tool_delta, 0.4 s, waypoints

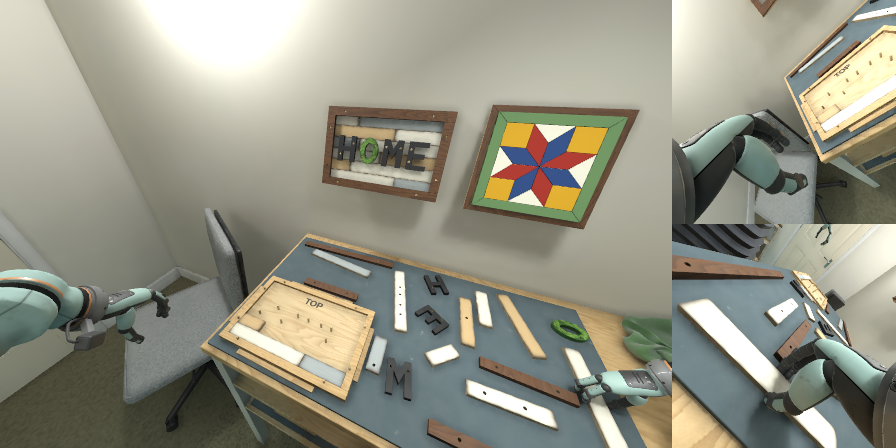R 576 599 213, -2 100 1, -94 -2 35, 30, tips 13 18 104, 18 61 106, 3 61 105. L -368 415 275, 0 100 0, -17 0 -99, 42, tips 13 -12 105, 18 -67 105, 4 -67 105. Base. Head 0 27. Camera 622, 0 54 84, 100 0 0

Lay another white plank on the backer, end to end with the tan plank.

R500501463500500500485t500513497i500493499m500496499 L500500500500500500501t500500500i500500500m500500500 B500500500 E500500
